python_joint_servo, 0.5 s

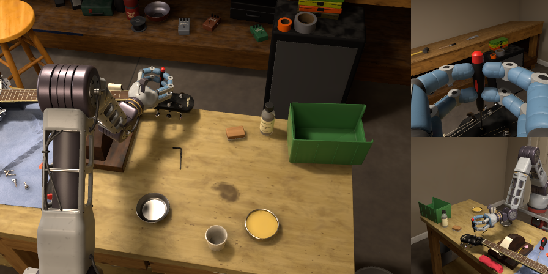R joints -9 43 115 28 -65 90, 985 2 177, 95 -29 -8, -30 -94 -17, 9, tips 18 -13 130, 18 11 130, -18 9 131, -18 -10 131. Torso joints 466. Base. Camera 4 -371 1194, 60 15 -79, 21 -98 -2
arm.servo_j([-0.152, 0.743, 2.007, 0.494, -1.136, 1.564])
arm.gripper.move(0.009)
arm.move_thumb(0.018, -0.013, 0.130)
arm.move_index(0.018, 0.011, 0.130)
arm.move_middle(-0.018, 0.009, 0.131)
arm.move_ring(-0.018, -0.010, 0.131)
torso.move(0.466)
base.move(0.000, 0.000, 0.000)

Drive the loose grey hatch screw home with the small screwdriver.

arm.servo_j([-0.322, 0.851, 1.657, 1.358, -1.215, 1.053])
arm.gripper.move(0.000)
arm.move_thumb(0.018, 0.003, 0.119)
arm.move_index(0.018, -0.016, 0.106)
arm.move_middle(-0.018, -0.014, 0.115)
arm.move_ring(-0.017, 0.016, 0.109)
